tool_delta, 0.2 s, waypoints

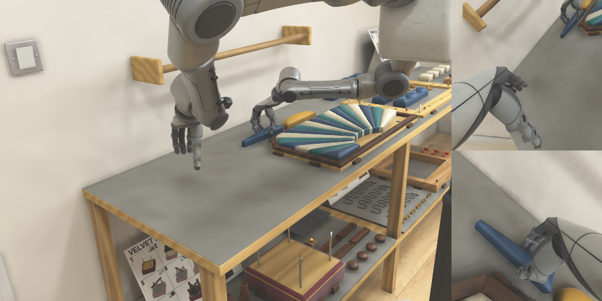R 112 554 1548, 0 100 0, -78 0 62, 42, tips 14 22 133, 24 80 135, 7 81 135, -12 79 131. L -116 430 1031, 0 100 0, 36 0 -93, 104, tips 9 10 133, 25 -112 135, 6 -113 135, -11 -113 131. Base. Camera 1403, -2 38 93, 100 7 0

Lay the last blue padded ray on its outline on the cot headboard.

R500500507500500500494t500502501i500496500m500495500r500496500 L500500500500500500500
